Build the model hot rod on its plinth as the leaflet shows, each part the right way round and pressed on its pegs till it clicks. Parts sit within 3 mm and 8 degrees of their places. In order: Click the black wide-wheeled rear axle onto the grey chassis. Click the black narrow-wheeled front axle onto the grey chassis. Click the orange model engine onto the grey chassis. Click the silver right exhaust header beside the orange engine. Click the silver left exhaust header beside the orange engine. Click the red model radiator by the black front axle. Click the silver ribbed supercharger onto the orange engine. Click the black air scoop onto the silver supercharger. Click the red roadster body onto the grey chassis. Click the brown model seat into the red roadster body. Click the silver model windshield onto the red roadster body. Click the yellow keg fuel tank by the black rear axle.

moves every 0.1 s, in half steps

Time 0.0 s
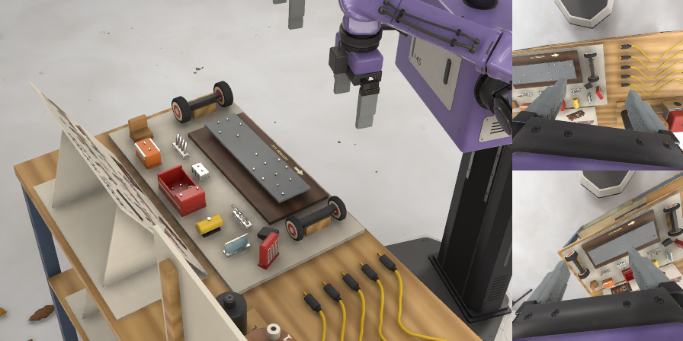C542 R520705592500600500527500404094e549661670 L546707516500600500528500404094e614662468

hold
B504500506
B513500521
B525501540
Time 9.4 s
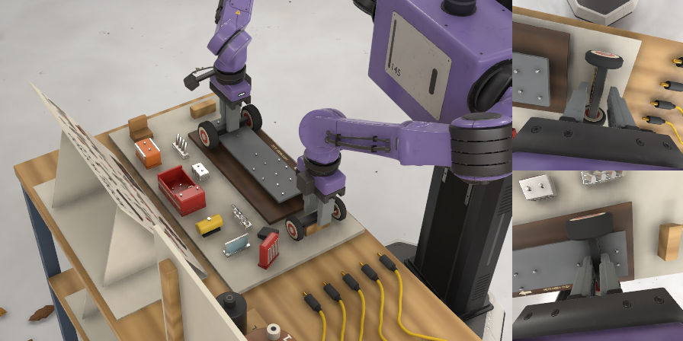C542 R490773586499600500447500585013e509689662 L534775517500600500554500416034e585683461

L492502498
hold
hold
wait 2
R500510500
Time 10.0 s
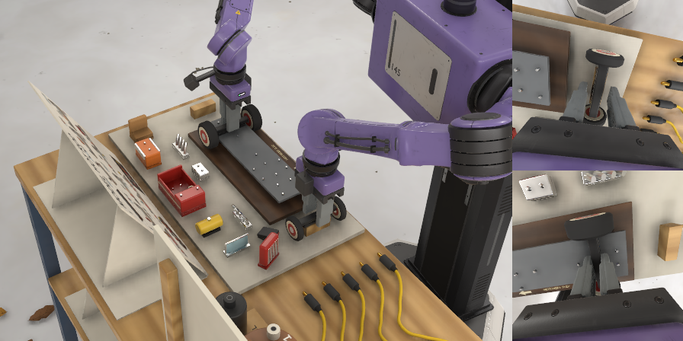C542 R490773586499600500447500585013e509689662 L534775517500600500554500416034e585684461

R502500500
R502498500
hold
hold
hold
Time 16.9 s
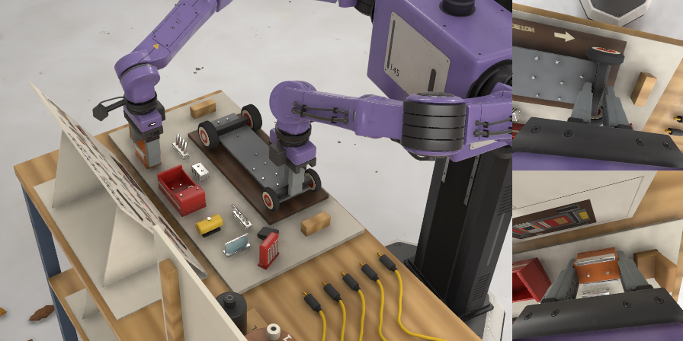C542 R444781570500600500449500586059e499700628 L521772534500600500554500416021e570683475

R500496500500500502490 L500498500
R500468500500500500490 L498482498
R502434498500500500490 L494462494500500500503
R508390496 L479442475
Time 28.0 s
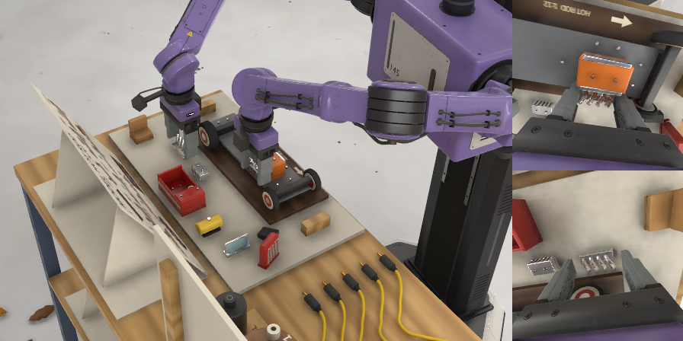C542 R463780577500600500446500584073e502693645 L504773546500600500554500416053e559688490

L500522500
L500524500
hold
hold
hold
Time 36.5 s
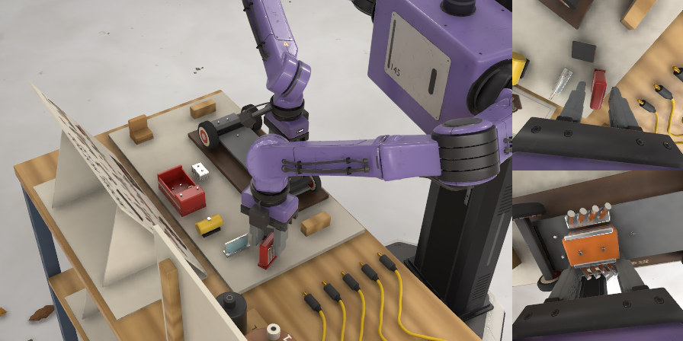C542 R519774556499600500446500584053e503685631 L509773495500600500584500446039e580688463

hold
hold
hold
R500496500500500498510 L500500500500500500462
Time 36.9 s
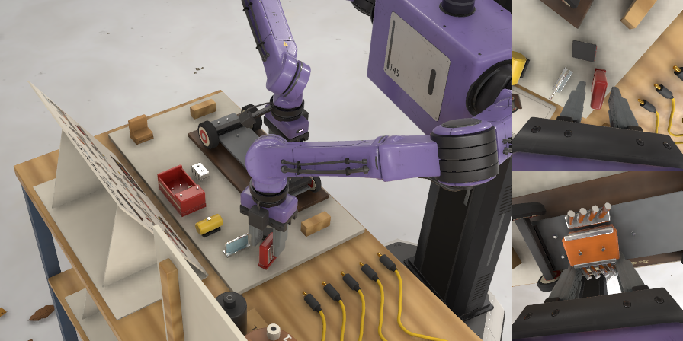C542 R519774556500600500446500584053e503685631 L509773495500600500584500446036e580687463

R500496500500500498508
hold
R502500500502500500500
R502498500 L500498500
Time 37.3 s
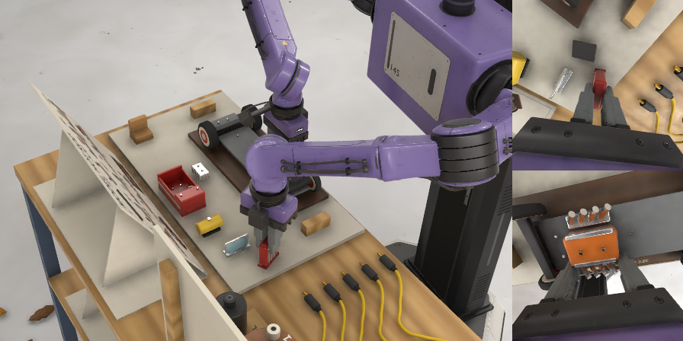C542 R519773556500600500446500584061e503685631 L509773495500600500584500446017e580687463

R502474500 L500482500
R498440500 L502460502
R494400502 L502428508
R484378502500494500500 L506406520500504500500
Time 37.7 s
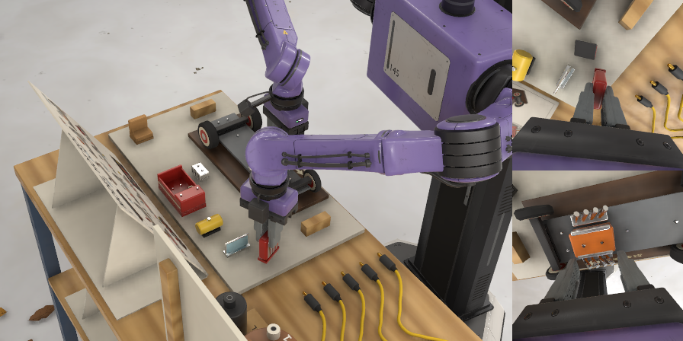C542 R518764556500600500446500584061e504682633 L509767495500600500584500446017e581685463

R452398503500470500500 L511404548500510500500
R416440504500438500489 L516418576500520500500
R394486503500412498500 L520442602500528500500
R388516503500396500478 L521462619500536500500
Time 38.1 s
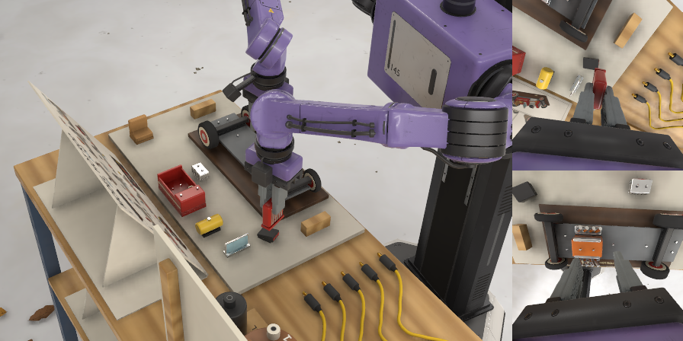C542 R507755556500600500424500565038e506678637 L511755506500600500579500438017e582679466

R394530503500390500500 L523474625500540500500
R402534504500386502497 L525480629500542500500
R406536504500384502500 L527482629502540500500
R406536504500384502500 L527488627502538498500
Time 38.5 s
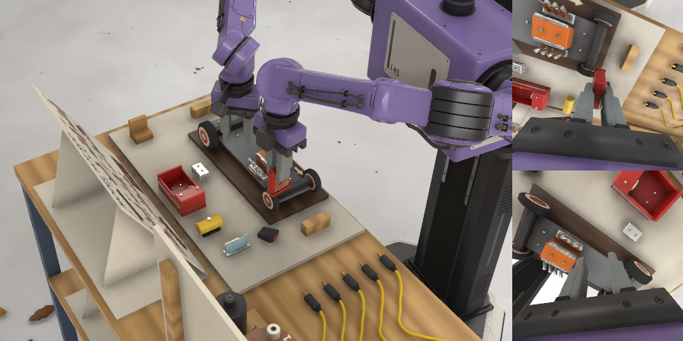C542 R492759556500600500401500513034e505681637 L515752525499600499564500423017e578676472

R400540504500386500500 L523512615502530498500
R398546504500390500500 L520536597500524498500
R412550504500408500500 L512550566500514500500
R432550502500430502500 L507550538
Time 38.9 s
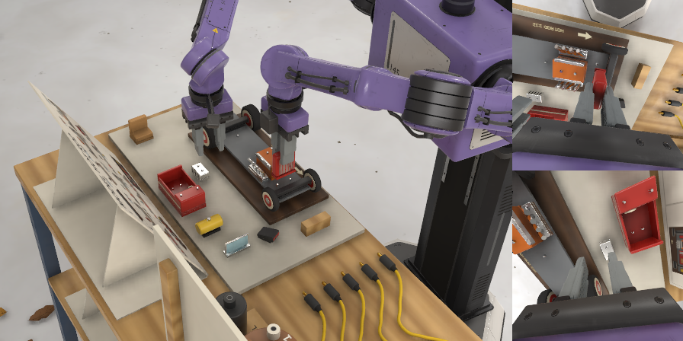C542 R478766557501600500408501460034e503685633 L517757539500600499554499416017e571676479

R460538503500456502500 L506536516
hold
hold
R498502500
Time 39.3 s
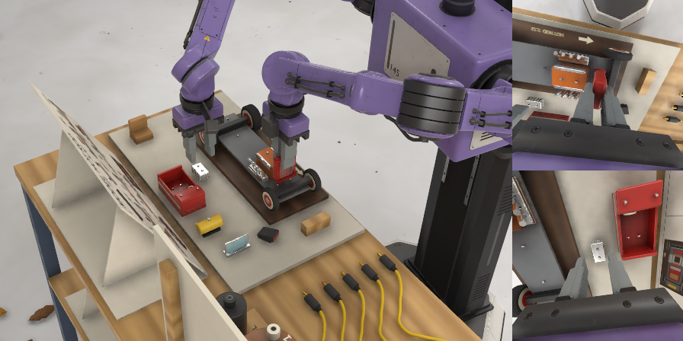C542 R474770557500600500415500447034e501688632 L518760540500600500554500416017e569678480

L500500500
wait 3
L502498502
hold
L502498502
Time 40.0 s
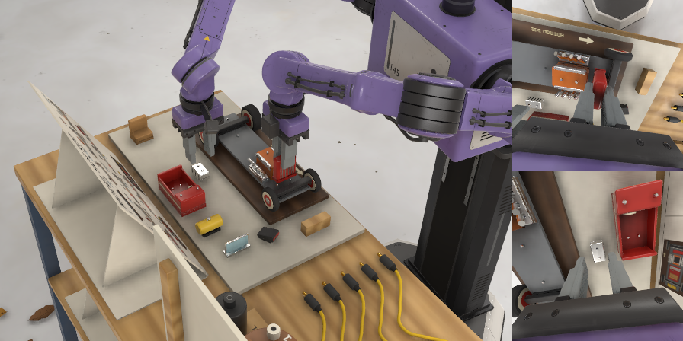C542 R474770557500600500415500447034e501688632 L518760541500600500554500416017e569678480

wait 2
R500514500 L500508500
R498530500 L500516498
R498548500 L498524498
R498558500 L498526498
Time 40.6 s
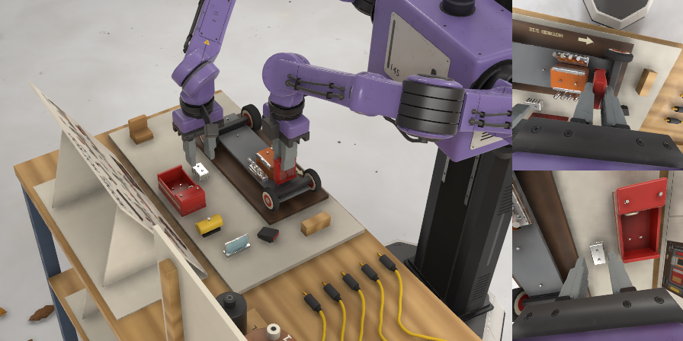C542 R474773557500600500415500447034e501690631 L518762541500600500554500416017e569679480

R498558500 L498526500
R500552500 L500526500
R500536500 L502524500
L500524500
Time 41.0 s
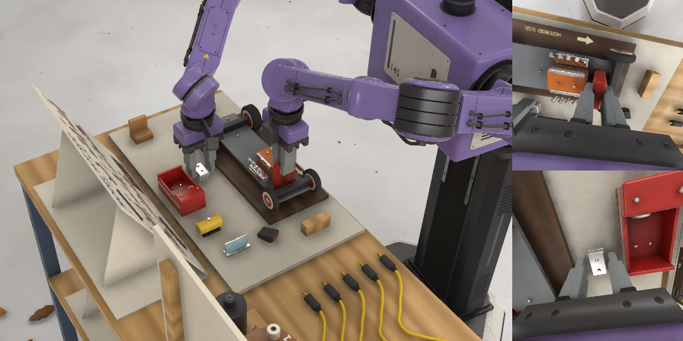C542 R474781557500600500415500447034e500694630 L518764540500600499554500416017e568680480

L500524500
hold
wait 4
L500522500
R494502500
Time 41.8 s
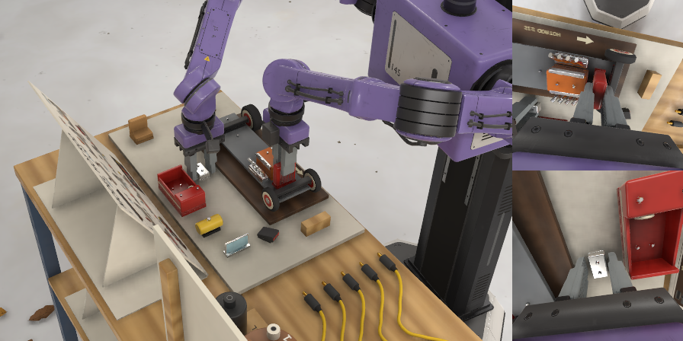C542 R474782557500600500415500447034e500694630 L518765540499600499554500416017e568681480

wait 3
R496502500
hold
hold
L500510500
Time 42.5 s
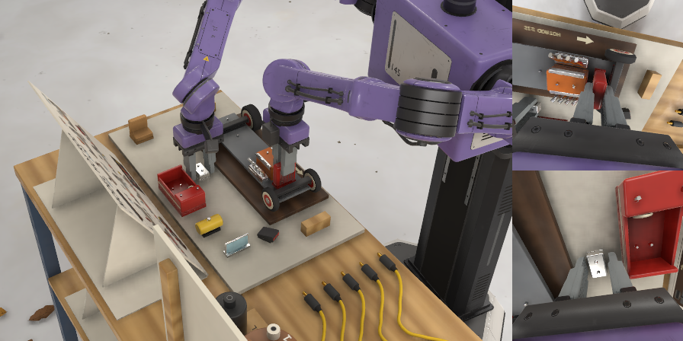C542 R474782557500600500415500447034e500694630 L518765540499600499554500416017e568681480

L500500500
L500496500
hold
hold
hold
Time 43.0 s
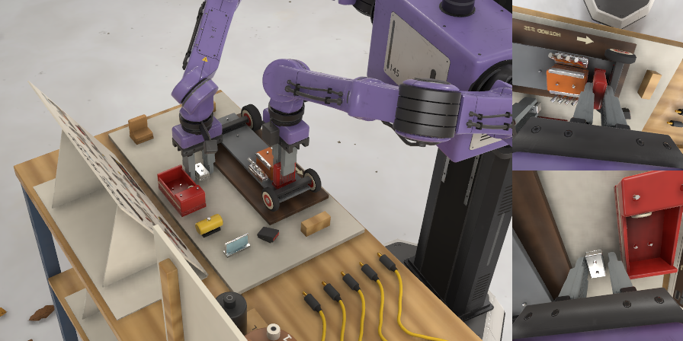C542 R473782557500600500415500447034e500694630 L518765540499600499554500416017e568681480

R500500500500500500466 L500496500502500498510
L500496500502500498508e502494502
L500498500
L500502500500500500500
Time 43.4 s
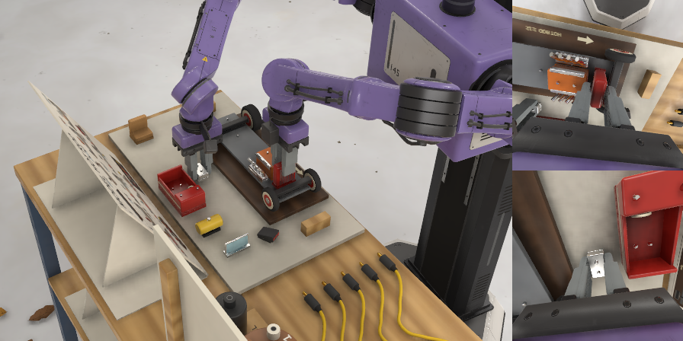C542 R473782557500600500415500447024e500694630 L518764540500600500554500416025e568680480

L500498500
L500472496
L498446490500494500500
L495438470500470500500
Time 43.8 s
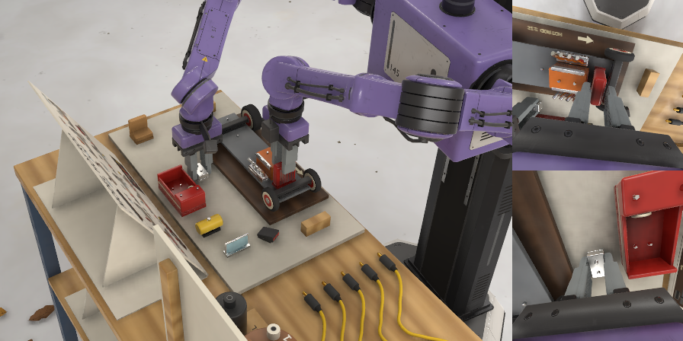C542 R473782557500600500415500447023e500694630 L518761540500600500554500416025e569678480

L489450450500440500503
L487474438500414500500
L486496436500398498505
L487508440500390500500
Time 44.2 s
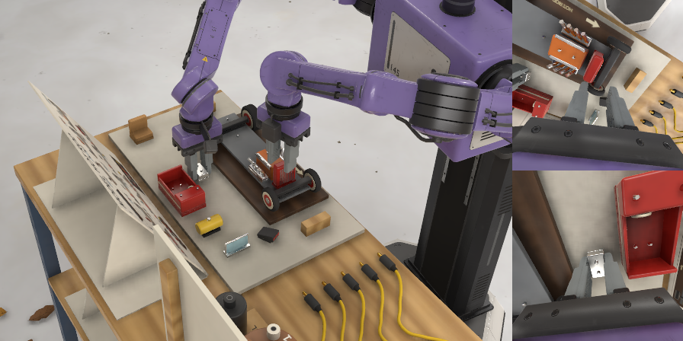C542 R473782557500600500415500447023e500694630 L516755532500600500580500440031e574676476

L487516444500386500504
L489518448500386500500
L489518450500386500500
L489518450500386500500
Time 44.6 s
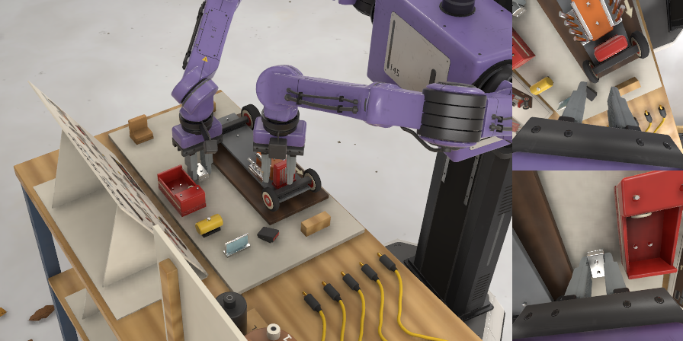C542 R473782557500600500415500447023e500694630 L514758524500600500600500494035e576678472

R502498500 L489520452500384500500
R502478500 L489522450500384500500e508506486
R504452500 L489528450500386500500
R518418496 L489542448500390500500
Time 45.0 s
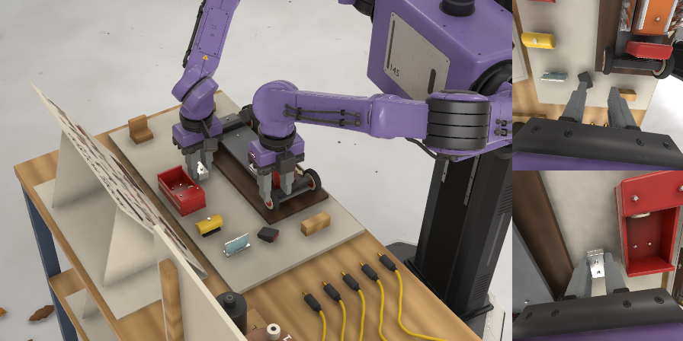C542 R473780557500600500415500447023e500693630 L513761517500600500586500551035e577679470

R540398493 L491556450500398500500
R576400488 L493568458500426500500
R604414485 L497568472498456500500
R626430481502498500500 L498552484
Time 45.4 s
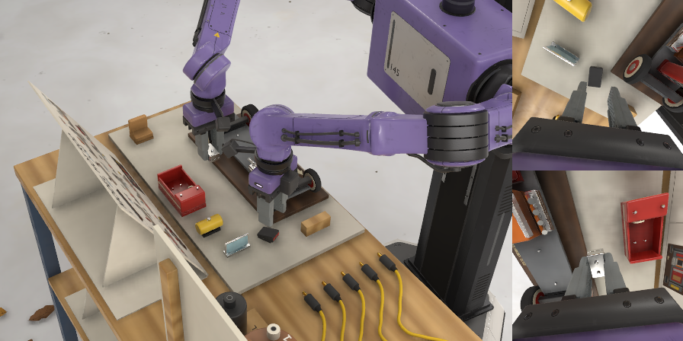C542 R482766556500600499415499447023e502685633 L511770510500600500556500583035e577683468

R636442481
R639454479
R635468479
R606490485
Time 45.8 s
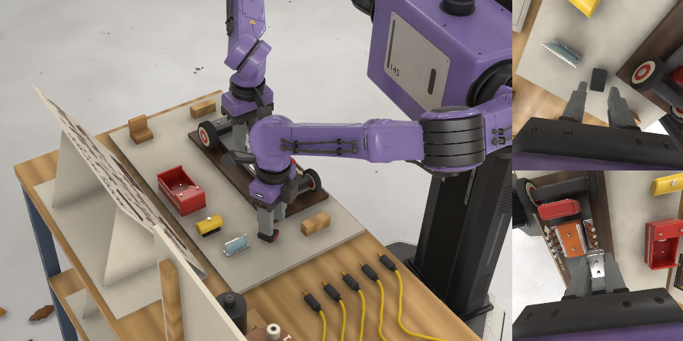C542 R502758553499600500415499447023e505679633 L511774509500600500553500585035e576685468

R574512490
R540518495
hold
R508508498
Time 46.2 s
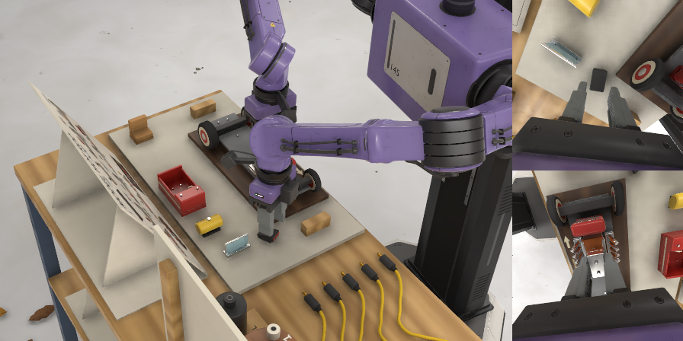C542 R511760551500600500415500447023e505679631 L511774509500600500553500585035e576685468

hold
hold
hold
hold
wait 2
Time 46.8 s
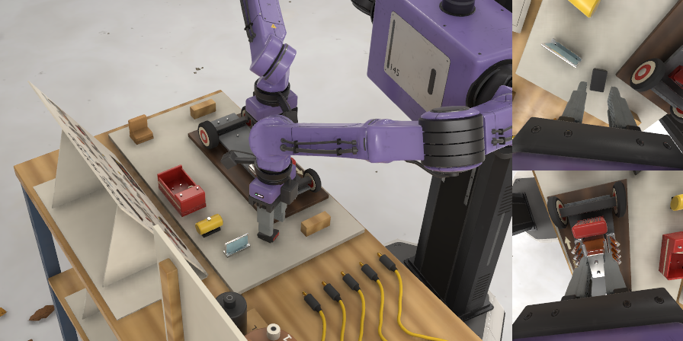C542 R511760551500600500415500447023e505679630 L511774509500600500553500585035e576685468

R504498500
hold
hold
hold
R500500502
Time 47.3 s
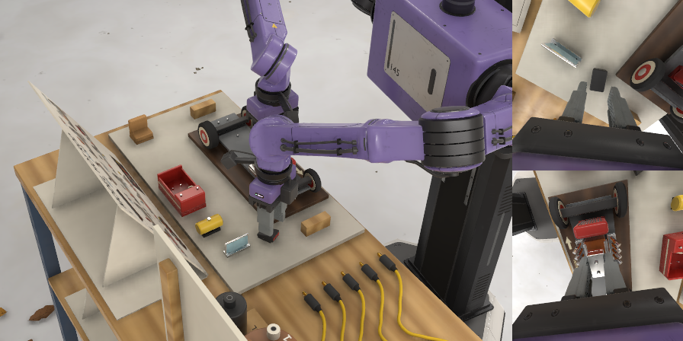C542 R512760551500600500415500447023e505679630 L511774509500600500553500585035e576685468

hold
hold
R500508502 L500518500
R500516502500498500500 L500536500
R500524502 L500552500
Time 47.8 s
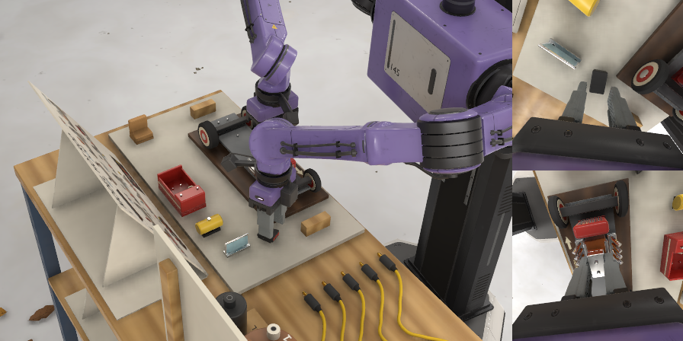C542 R512761552500600500416500446023e505679631 L511776509500600499553500585035e575686468

R498526500 L500554500
R498526500 L500540500
R500526500 L500524500
R500524500
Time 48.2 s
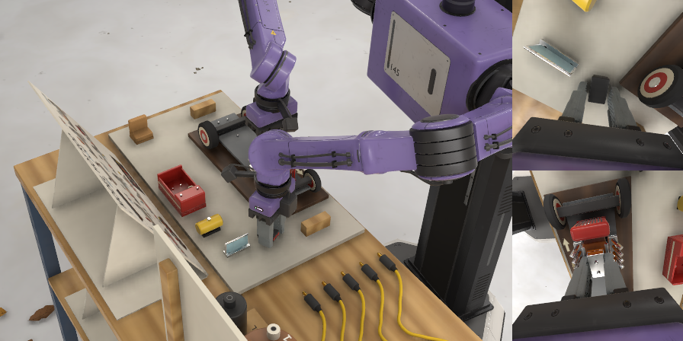C542 R511764551499600500416500446023e504681630 L511782509500600500553500585035e574689468

R500526500
R500526500500500498500
L498502498502498500500
hold
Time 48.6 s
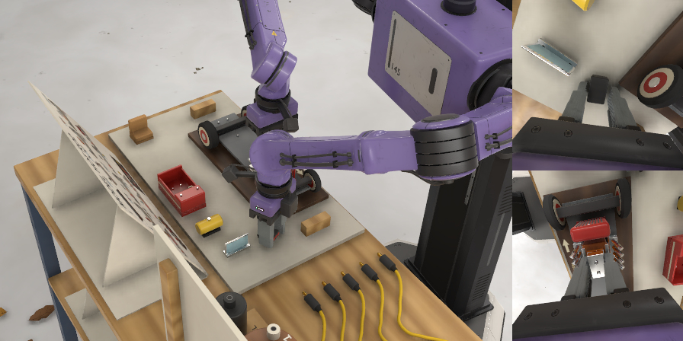C542 R512765551499600500416499446024e504681630 L512782509500600500553500585035e573690468

hold
L498500500500500500500
L498500500
hold
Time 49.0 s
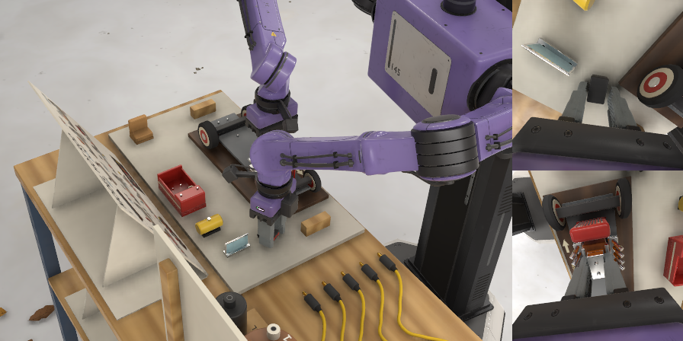C542 R512765551500600500416500446023e504682630 L512782509500600500553500585035e574690468

hold
hold
hold
L496502498
L494502498
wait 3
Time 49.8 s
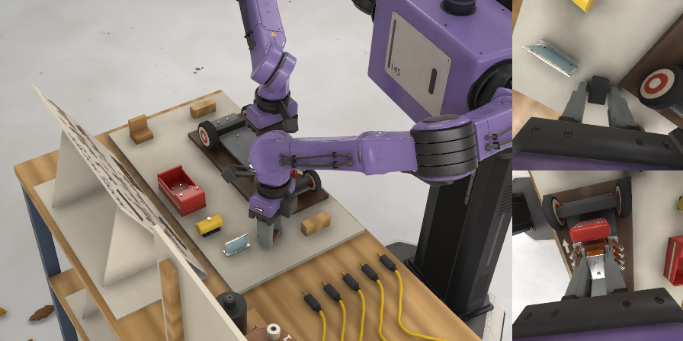C542 R512765551500600500416500446023e504681630 L511782509500600500553500585035e573690468

hold
R500508502
R500500502
R500498502 L498502498
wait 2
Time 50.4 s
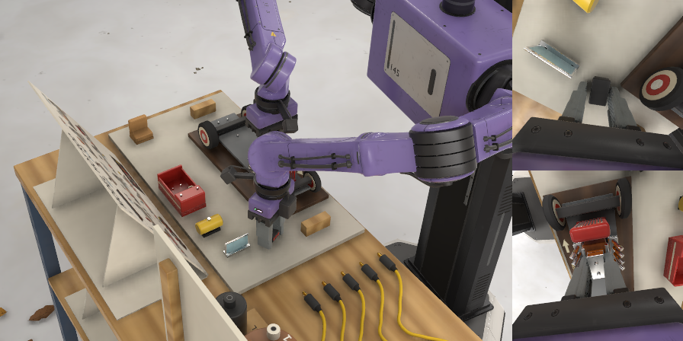C542 R512765551500600500416500446023e504681630 L511783509500600500553500585035e574690468

hold
R500498502500500500510 L500500500500500500465
R500498502500500500508
hold
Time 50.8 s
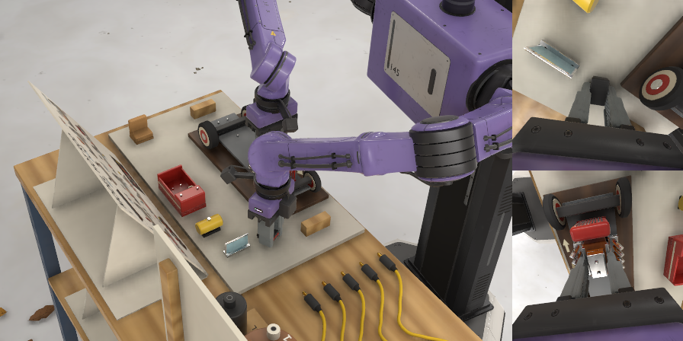C542 R511765552500600500416500446031e504681630 L511783509500600500553500585025e574690468

hold
R500494500
R498468500
R490438502
R456422507
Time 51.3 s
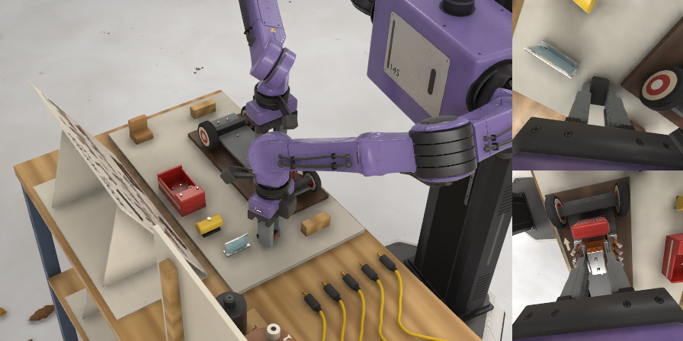C542 R511761552500600500416500446031e505680631 L511783509500600500553500585025e573690468

R414426514500500500524 L500496500
R373456521 L500480500
R345486526500498500538 L500456502
R331510530 L500422506
